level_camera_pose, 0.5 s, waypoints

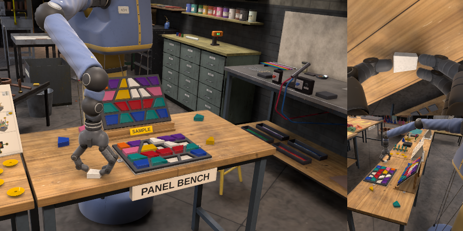R -264 672 1194, 1 100 -1, 99 -1 -12, 46, tips 0 -35 159, 15 34 160, -15 34 161. Base. Camera 693, 2 34 94, 100 -6 0
R434668548501600499599499488046t500500500i500500500m500500500 B500500500

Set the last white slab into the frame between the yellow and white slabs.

R434668548501600499599499488024t500509498i500492499m500492498
